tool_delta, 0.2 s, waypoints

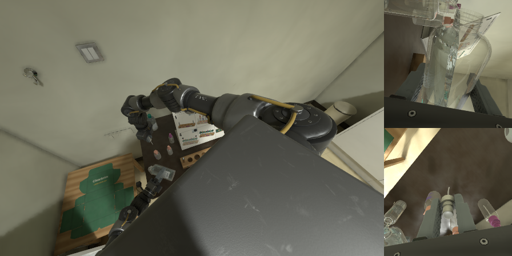R -276 712 424, 0 100 0, 20 0 98, 21. L -166 771 237, 50 2 87, 9 -100 -3, 62. Base. Head -44 54. Camera 864, 0 81 58, 100 0 0

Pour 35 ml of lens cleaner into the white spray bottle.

R499499499500500499491 L500500501500500501494 B500500501 E501500
